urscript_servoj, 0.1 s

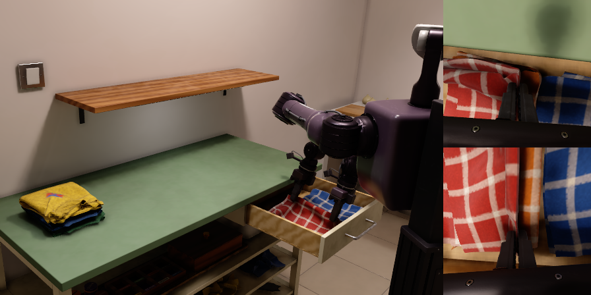R joints 81 17 -109 101 -56 -9 135, 377 44 710, -2 25 -97, 58 -79 -21, 4. L joints 93 10 -123 73 -74 2 9, 535 143 726, 4 30 -95, 59 -78 -22, 3. Torso joints 632. Base. Camera -992 791 1492, 92 -21 -33, -20 -98 4
servoj([1.4206, 0.2940, -1.8993, 1.7554, -0.9830, -0.1532, 2.3584]) # right
rq_move(246) # right
servoj([1.6200, 0.1753, -2.1459, 1.2728, -1.2893, 0.0311, 0.1596]) # left
rq_move(247) # left
set_torso([0.632])
set_base([0.000, 0.000, 0.0000])

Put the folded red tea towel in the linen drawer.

servoj([1.4082, 0.2981, -1.9040, 1.7410, -0.9703, -0.1480, 2.3391]) # right
rq_move(255) # right
servoj([1.6067, 0.1613, -2.1521, 1.2486, -1.2849, 0.0311, 0.1518]) # left
rq_move(255) # left
set_base([0.000, 0.000, 0.0001])
